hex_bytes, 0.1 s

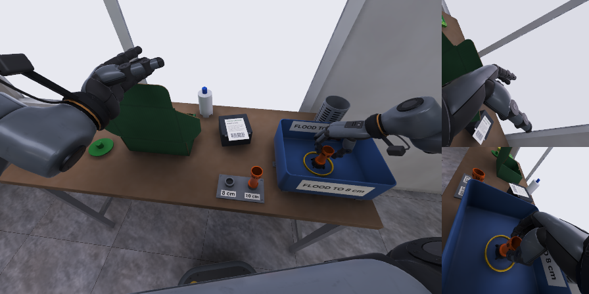R 349 462 352, 0 100 -1, -79 1 61, 30, tips 16 22 123, 25 68 124, 6 69 124, -14 43 56. L -145 165 352, 77 -14 62, 57 -26 -78, 96, tips 17 13 122, 29 -106 123, 6 -107 125, -18 -107 121. Base. Camera 572, 0 78 62, 100 0 0

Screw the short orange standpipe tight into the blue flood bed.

8087F97F68038027ADA937FF7E57FF8018187FF8008187FE800800800800800800800800800000800800800800800800800800800800800800800800800
